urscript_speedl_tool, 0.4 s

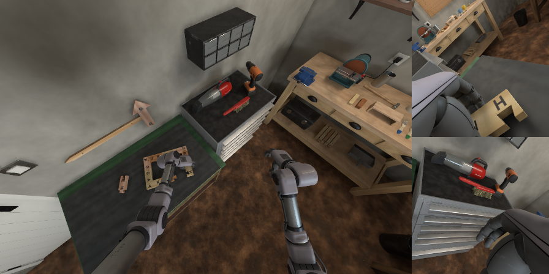R 330 696 206, 0 100 0, 0 0 100, 66, tips 15 6 125, 24 87 126, 5 87 126, -11 40 66, -27 38 59. L -123 943 247, 0 100 0, -96 0 -29, 40, tips 15 -20 124, 23 -75 125, 5 -75 125, -12 -43 55, -28 -40 51. Base. Head 0 63. Camera 1846, 0 89 45, 100 0 0

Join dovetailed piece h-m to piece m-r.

speedl(in_tool([0.000, 0.000, 0.000, 0.00, 0.00, 0.00]), a=5) # right
rq_move(79) # right
set_thumb([0.000, 0.000, 0.000]) # right
set_index([0.000, 0.000, 0.000]) # right
set_middle([0.000, 0.000, 0.000]) # right
set_ring([0.000, 0.000, 0.000]) # right
set_little([0.000, 0.000, 0.000]) # right
speedl(in_tool([-0.002, -0.001, 0.014, 0.00, 0.00, 0.00]), a=5) # left
rq_move(190) # left
set_thumb([0.000, 0.000, 0.000]) # left
set_index([0.000, 0.000, 0.000]) # left
set_middle([0.000, 0.000, 0.000]) # left
set_ring([0.000, 0.000, 0.000]) # left
set_little([0.000, 0.000, 0.000]) # left
set_base([0.000, 0.000, 0.000])
set_head([0.00, 0.00])
